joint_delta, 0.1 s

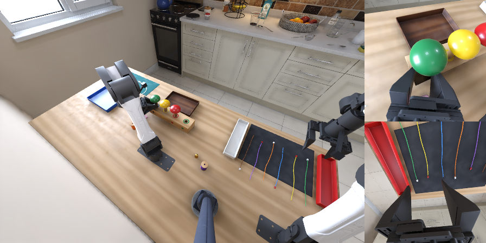R joints 2 25 73 82 91 -1, 397 -296 124, 0 -3 -100, -4 100 -3, 75. L joints -70 18 121 56 42 71, 294 484 65, 64 -42 -64, -54 -84 0, 34. Camera -97 40 638, 51 33 -79, 54 -84 0

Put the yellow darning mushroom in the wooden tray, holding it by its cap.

L472502468561508456500
